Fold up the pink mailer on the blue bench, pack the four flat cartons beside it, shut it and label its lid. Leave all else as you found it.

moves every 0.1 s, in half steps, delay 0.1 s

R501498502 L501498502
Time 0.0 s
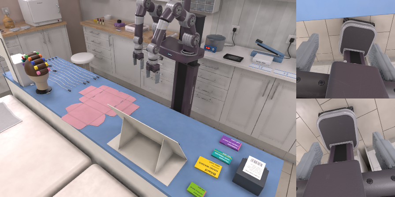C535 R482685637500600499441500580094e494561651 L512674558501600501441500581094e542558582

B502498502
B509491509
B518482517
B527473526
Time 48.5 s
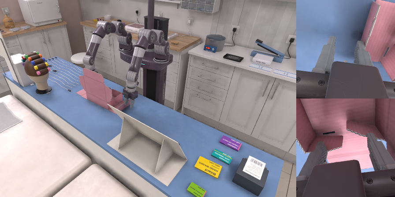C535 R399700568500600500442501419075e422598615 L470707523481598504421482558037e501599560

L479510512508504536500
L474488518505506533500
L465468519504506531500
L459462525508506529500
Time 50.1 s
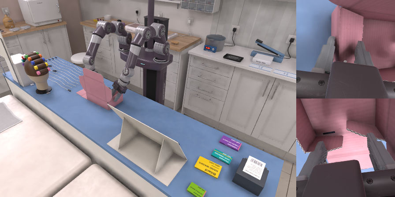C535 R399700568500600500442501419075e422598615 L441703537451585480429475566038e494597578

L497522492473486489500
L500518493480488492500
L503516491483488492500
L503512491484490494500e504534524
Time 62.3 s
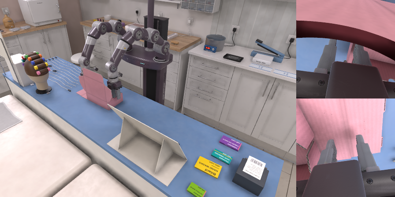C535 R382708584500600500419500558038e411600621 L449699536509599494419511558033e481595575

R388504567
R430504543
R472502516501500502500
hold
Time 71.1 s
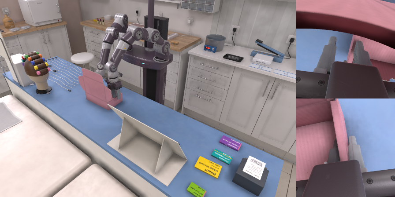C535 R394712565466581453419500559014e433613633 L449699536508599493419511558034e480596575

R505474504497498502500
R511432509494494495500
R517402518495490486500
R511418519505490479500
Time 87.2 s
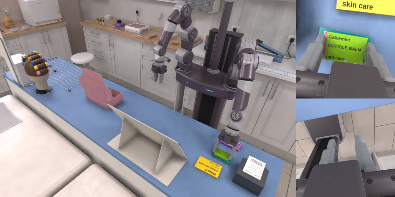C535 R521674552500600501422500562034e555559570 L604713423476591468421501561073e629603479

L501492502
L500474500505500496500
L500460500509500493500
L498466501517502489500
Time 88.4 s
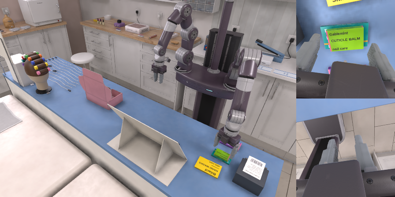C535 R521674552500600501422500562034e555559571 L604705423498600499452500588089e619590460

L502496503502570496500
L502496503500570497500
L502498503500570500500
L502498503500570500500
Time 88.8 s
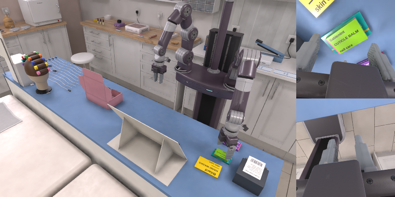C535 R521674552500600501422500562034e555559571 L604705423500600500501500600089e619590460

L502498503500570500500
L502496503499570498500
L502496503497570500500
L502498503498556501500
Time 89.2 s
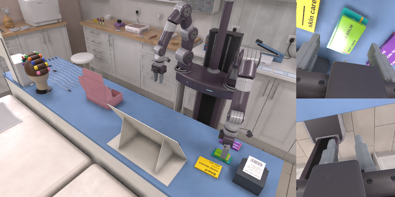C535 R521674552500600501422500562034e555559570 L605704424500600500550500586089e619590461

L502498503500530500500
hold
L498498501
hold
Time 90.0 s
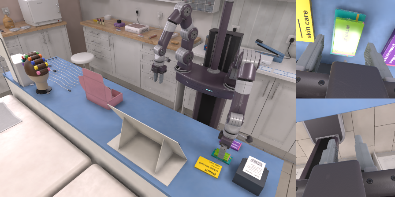C535 R521674552500600501422500562034e555559570 L605711423500600500562500579075e618595457

L501538502
L501522504
L501512502
hold
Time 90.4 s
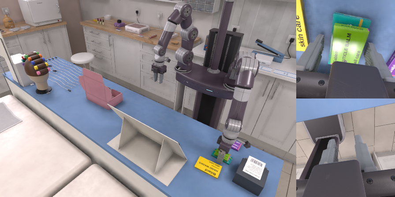C535 R521674552500600501422500562034e555559571 L605717423500600500562500579075e618599455

hold
hold
L500498503500500500471
hold
hold
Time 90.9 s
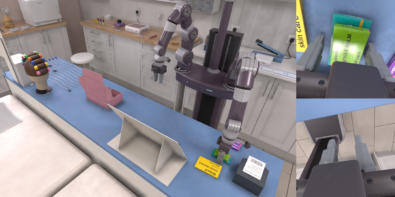C535 R521674552500600501422500562034e555559571 L605717423500600500562500579054e617599455

hold
L504486502
L511464507498502501500
L528452519
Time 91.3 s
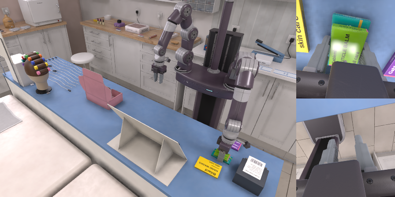C535 R521674551500600501422500562034e555559571 L605715423500600500562500579053e619596457

L553460537
L573474550
L579480555
Re501500502 L566484545e536470510
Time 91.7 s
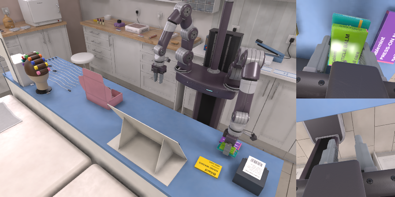C535 R521674552500600501422500562034e555559571 L615709429499600499562501578053e624589460

L535492525
hold
hold
hold
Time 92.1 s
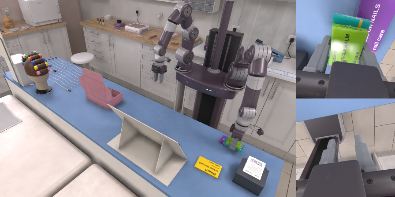C535 R521674552500600501422500562034e555559571 L623707435499600500562501578053e629585462

hold
L505504529
L508512555499502498500
L508518562
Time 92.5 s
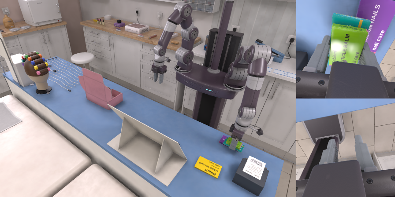C535 R521674551500600501422500562034e555559571 L624708439500600500562500578053e629585463

L508520555
L505520535
L502518516
L501516504
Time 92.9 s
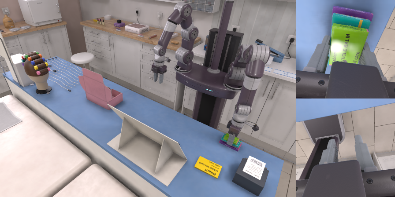C535 R521674552500600501422500562034e555559571 L625712448500600499563500578053e628587462

L501512502
L501506502
hold
hold
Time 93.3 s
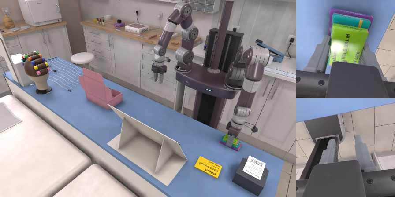C535 R521674552500600501422500562034e555559571 L625714448500600500563500578053e628588461

hold
L501498502500500500531
L501494502
L501500502
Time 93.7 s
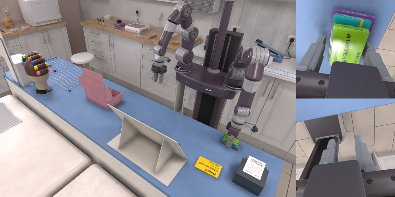C535 R521674552500600501422500562034e555559571 L625714448500600500563500578084e628588461

L501510502
L501516502
L500516500
L500510500
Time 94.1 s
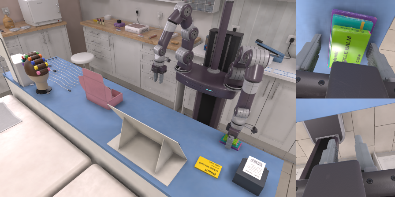C535 R521674552500600501422500562034e555559571 L625717448500600500563500578084e628591460

hold
hold
L501500502498500501472
hold
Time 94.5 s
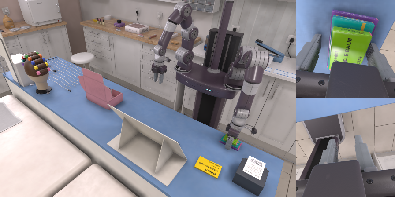C535 R521674552500600501422500562034e555559571 L625717448500600500563500578076e628591460

hold
L501500504500500500505
hold
hold
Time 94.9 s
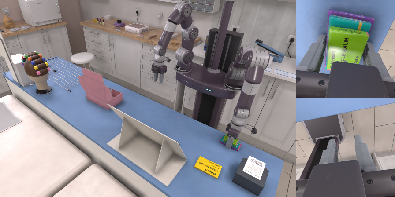C535 R521674552500600501422500562034e555559571 L625717448500600500563500578069e628591460

hold
hold
L499498498500498500500
L498496497
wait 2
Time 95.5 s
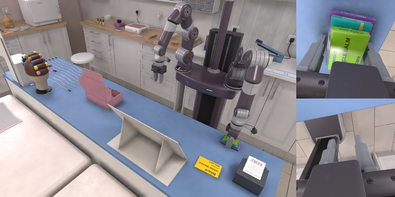C535 R521674552500600501422500562034e555559571 L625717448500600500562500578069e628591460

hold
L500500503500500500487
hold
hold
hold
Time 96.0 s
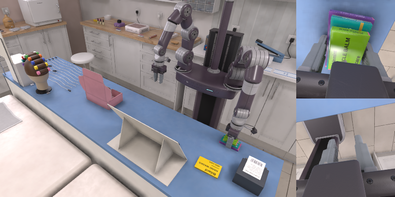C535 R521674552500600501422500562034e555559571 L625717448500600500562500578063e628591460

L497484500
L491458495498498501504
L474444477
L451452454500496503500
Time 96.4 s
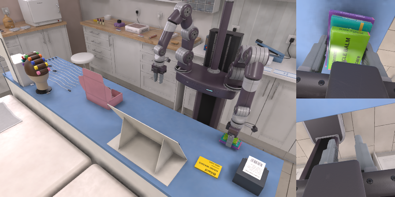C535 R521674551500600501422500562034e555559571 L623711447500600499562500579063e628587462

L432470437501496502500
L426486429501494502500
L426496429500494500500
L426498429498492501500
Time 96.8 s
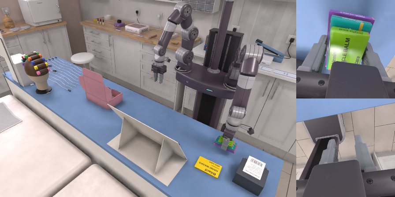C535 R521674552500600501422500562034e555559571 L610706433500600501559500581063e622586463

L424498430498492501500
L424498430498494501500
L441498445498496501500
L472498471
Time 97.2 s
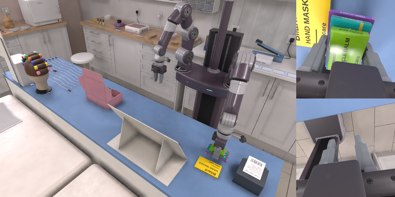C535 R521674551500600501422500562034e555559571 L593706418501600501555499584063e612595458

hold
hold
hold
hold
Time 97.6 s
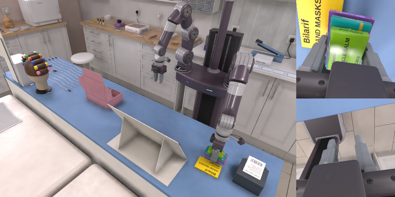C535 R521674552500600501422500562034e555559571 L592706417500600500555500584063e612596457

hold
L500500500
L501500502
hold
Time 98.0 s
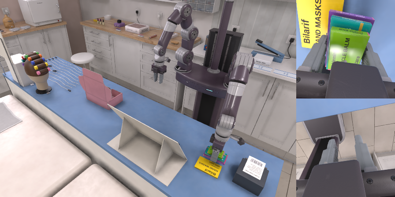C535 R521674552500600501422500562034e555559571 L592707416500600500555500584063e612596457

hold
hold
L481506482
L460512463
L451518454
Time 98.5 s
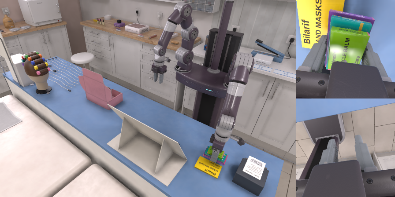C535 R521674552500600501422500562034e555559571 L590708414500600500555500584063e610601455

L458520460
L476520476
L491516492
L499514498
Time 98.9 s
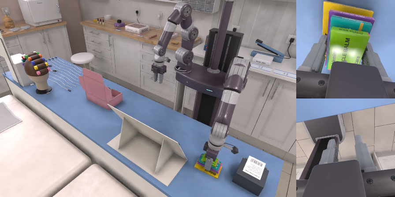C535 R521674551500600501422500562034e555559571 L583712407500600501555499584063e607609453

L500510500498502501500
L500506500
hold
hold
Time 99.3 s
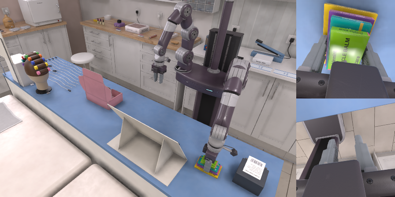C535 R521674552500600501422500562034e555559571 L582714407500600500555500583063e607610452

hold
L501498502500500500530
hold
hold
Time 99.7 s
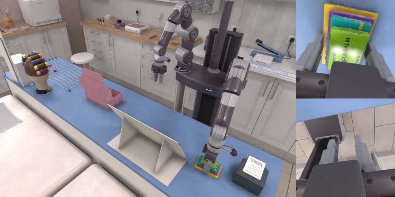C535 R521674552500600501422500562034e555559571 L582714407500600500555500583091e607610452

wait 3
L501504504
L501510504
L501512502
L500508500
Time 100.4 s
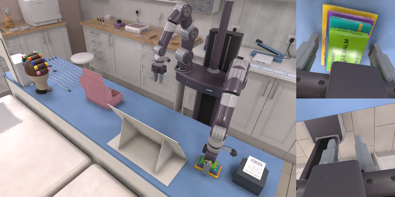C535 R521674552500600501422500562034e555559571 L582715407500600500555500583093e606611452

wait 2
L501498502
hold
L501498502500500500477
hold
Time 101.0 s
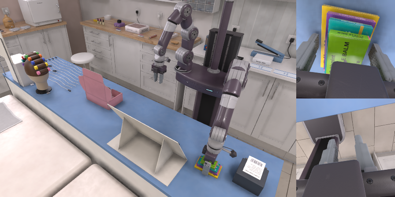C535 R521674552500600501422500562034e555559571 L582717407500600500555500583093e606612452

hold
hold
L501494502
L504468505
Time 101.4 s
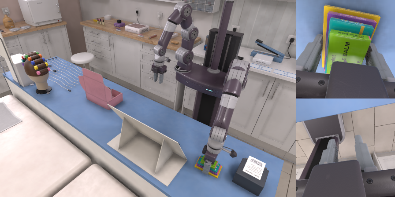C535 R521674552500600501422500562034e555559571 L582717407500600500555500583078e606612452

L508438514500500500504
L517424538
L527428563
L537446585
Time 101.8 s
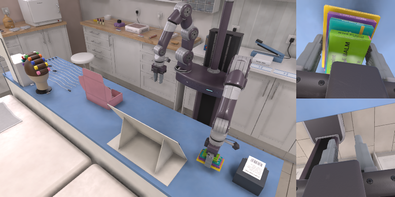C535 R521674551500600501422500562034e555559571 L585705412499600499555501583078e608602455

L543464596504502499500
L544476600504504499500
L544480600502504499500
L544482603502504499500
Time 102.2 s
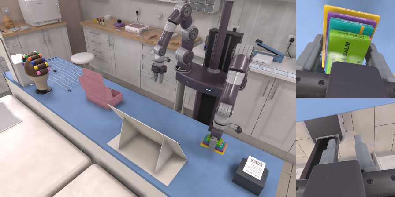C535 R521674552500600501422500562034e555559571 L594698433499600499557501582078e614583468

L544482603
L544480603502504499500
L544480603
L545482602503504500500
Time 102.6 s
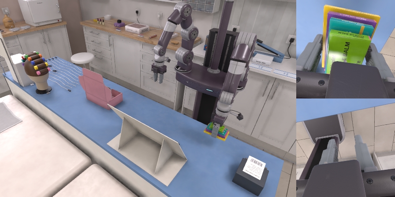C535 R521674552500600501422500562034e555559571 L602695451500600499559501581078e617576477

L542484595
L527488563
L511494527
hold
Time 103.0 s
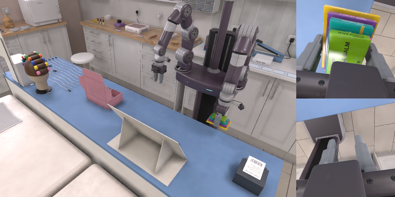C535 R521674552500600501422500562034e555559571 L608692467499600500560501580078e621569487

hold
hold
B500496500
B500490500
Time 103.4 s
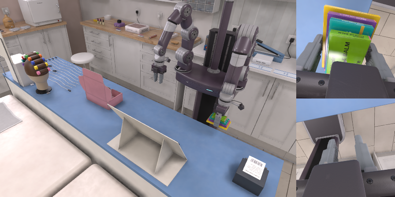C535 R521674552500600501422499562034e555559571 L608692467499600501560500580078e621569487

B499482500
L497498502499500498500 B499475501
B499467501
B499460501
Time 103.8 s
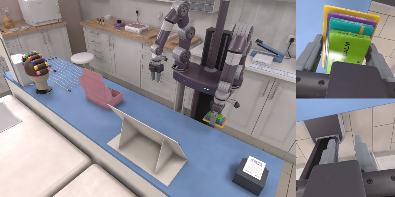C535 R514673558500600501422499562034e547559577 L601692473500600500560500580078e613569493

B499454500
B499448501
B498443501
B498438501
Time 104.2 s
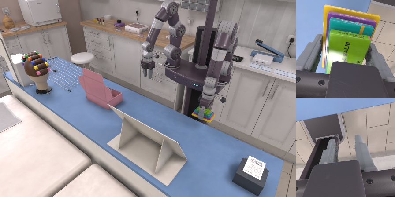C535 R500674569500600501421499562034e536559587 L587692485500600500559500580078e602569503

B498434501
B498430501
B498428501
L500498503 B498425501
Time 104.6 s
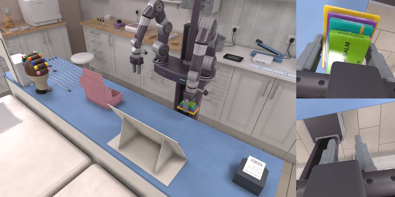C535 R478674587500600501421500562034e515559604 L566692503500600500559500581078e582569520

B498424501
B497424502
B497426502
B498427501
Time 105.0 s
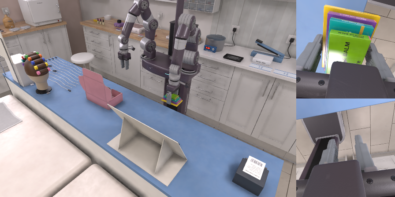C535 R454674607500600501421500561034e491559624 L542692524500600500559500581078e558569541

B498429501
B498431501
B498435501
B498439501
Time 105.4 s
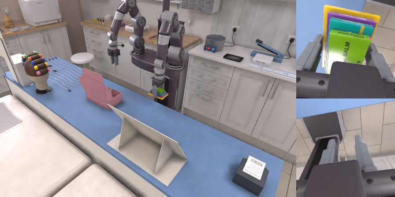C535 R429674628500600501421500561034e463559647 L517692544500600500559500581078e530569564

B498444501
B499450501
B499456501
B499462501
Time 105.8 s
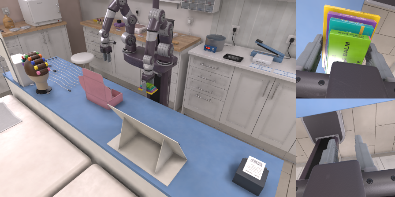C535 R412674641500600500421500561034e446559660 L501692558500600500558500581078e513569578

B499469500
B499477500
B499484500
B500492500
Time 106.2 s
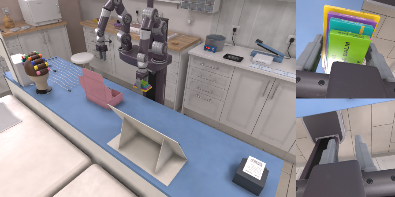C535 R404674647500600500421500561034e439559666 L493692564500600500558500581078e507569583

hold
hold
hold
hold
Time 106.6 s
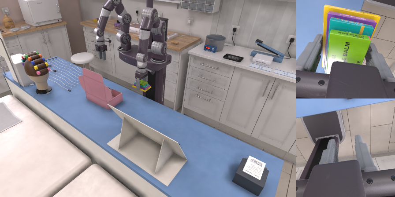C535 R404674648500600501421500561034e437559667 L493692565500600500558500581078e505569585

hold
R491492484497500502466 L445498504
R484484467494500505500 L392498504
R480480457492498506500 L362500504
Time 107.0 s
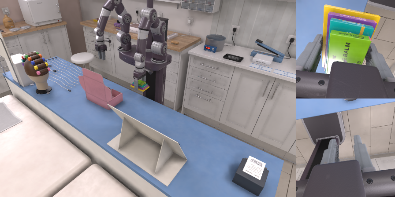C535 R402672645498600499421499561000e438559667 L482692565501600500558500581078e499571586

R478482459491498504500 L361500506
R480482457491498504500 L362500507
R481480459491500504500 L364498506
R481480459492500506500 L364498506
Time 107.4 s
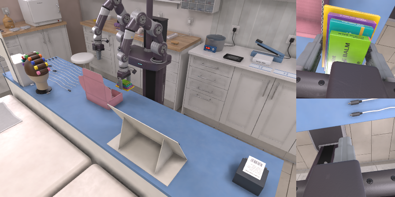C535 R398669637495600494420500560000e438558666 L457693566501600500558499581078e487575587

R481480459492498506500 L364500500
R483480458492498506500 L373502479500498503500
R483480458491498504500 L390508455
R483480458491500504500 L428534455
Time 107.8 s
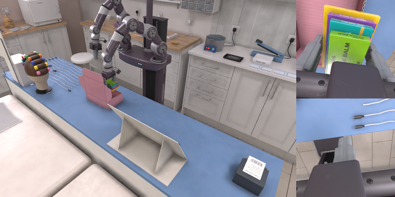C535 R394665628491599489419500559000e437558665 L430693563501600500558499582078e473584588

R483480458492500506500 L466564468
R483480458492498506500 L489582486
R484480459492498506500 L499582496
R481480459491498504500 L503564500
